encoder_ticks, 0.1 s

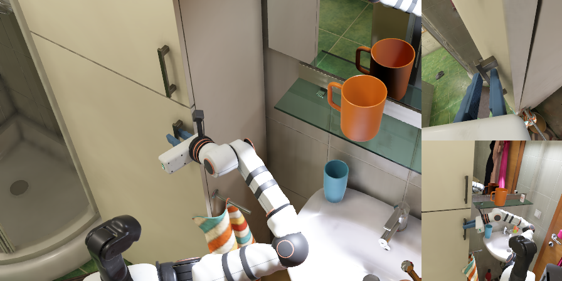R joints 29 113 113 -52 40 -6, 429 -204 1251, 83 41 -37, 44 -90 0, 21. Torso joints 706. Camera -756 -215 2631, 64 -4 -77, -16 -98 -9
2379,3333,3333,1455,2506,1981,21,706

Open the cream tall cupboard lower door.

2382,3331,3335,1450,2507,1986,8,706
